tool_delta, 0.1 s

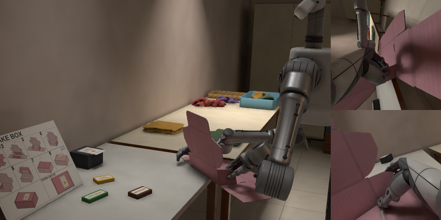R 126 614 1851, -49 45 -75, -87 -28 40, 88, tips 10 0 134, 25 104 136, 6 104 135, -12 105 132. L 286 595 1594, -68 69 24, -33 1 -95, 0, tips 18 -46 132, 25 -60 134, 6 -58 133, -11 -55 130. Base. Camera 1429, 0 19 98, 100 -2 0

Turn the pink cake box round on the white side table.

R491497505499498497516t497481495i500500500m500500500r500499500 L480516521499500505500t503469483i496523488m500504498r500502499
